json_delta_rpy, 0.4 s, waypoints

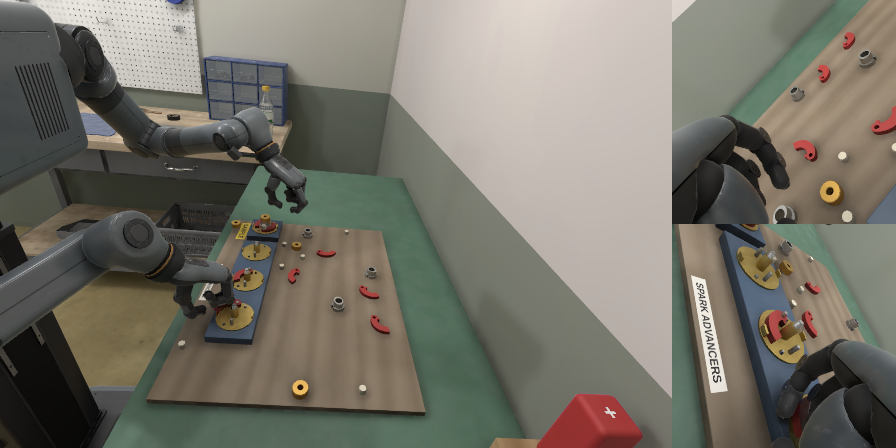R 385 -50 32, 11 -13 -99, 77 64 0, 7, tips 18 30 107, 25 62 110, 6 44 74, -13 40 66. L 502 232 107, 0 0 -100, -96 29 0, 12, tips 17 -26 107, 26 -66 109, 6 -44 74, -13 -41 66. Base. Camera 558 -513 512, 8 86 -51, 99 -4 10

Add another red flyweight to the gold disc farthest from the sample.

{"right": {"position": {"x": 11.2, "y": -4.3, "z": 1.9}, "rotation": {"roll": 0.0, "pitch": -0.1, "yaw": 0.1}, "grip": 0.08, "thumb": {"thumb_x": -0.1, "thumb_y": 0.0, "thumb_z": 0.0}, "index": {"index_x": 0.0, "index_y": 0.0, "index_z": -1.0}, "middle": {"middle_x": 0.0, "middle_y": -0.1, "middle_z": 0.1}, "ring": {"ring_x": -0.1, "ring_y": 0.0, "ring_z": 0.2}}, "left": {"position": {"x": -0.6, "y": 0.3, "z": 0.3}, "thumb": {"thumb_x": -0.4, "thumb_y": 0.4, "thumb_z": 0.3}, "index": {"index_x": 0.3, "index_y": 0.5, "index_z": 0.0}, "middle": {"middle_x": 0.0, "middle_y": -0.1, "middle_z": -0.1}, "ring": {"ring_x": -0.1, "ring_y": 0.3, "ring_z": -0.5}}}
